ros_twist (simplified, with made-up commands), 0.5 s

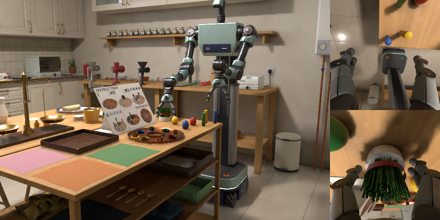R 621 -166 796, 32 5 -95, -15 99 0, 106, tips 0 -62 147, 12 62 148, -12 62 148. L 512 176 912, 0 0 -100, 0 -100 0, 126, tips 0 75 145, 12 -74 147, -12 -74 147. Base. Camera 2481 954 1226, -84 -51 -18, -52 86 0

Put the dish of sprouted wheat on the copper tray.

right_twist: {linear: {x: 0.003, y: 0.000, z: -0.009}, angular: {x: 0.00, y: 0.00, z: 0.00}}
right_gripper: {position: 0.108}
right_thumb: {thumb_x: 0.000, thumb_y: 0.002, thumb_z: -0.002}
right_index: {index_x: 0.000, index_y: -0.002, index_z: -0.002}
right_middle: {middle_x: 0.000, middle_y: -0.002, middle_z: -0.002}
left_twist: {linear: {x: 0.000, y: 0.000, z: 0.000}, angular: {x: 0.00, y: 0.00, z: 0.00}}
left_gripper: {position: 0.126}
left_thumb: {thumb_x: 0.000, thumb_y: 0.000, thumb_z: 0.000}
left_index: {index_x: 0.000, index_y: 0.000, index_z: 0.000}
left_middle: {middle_x: 0.000, middle_y: 0.000, middle_z: 0.000}
cmd_vel: {linear: {x: 0.000, y: 0.000}, angular: {z: 0.000}}
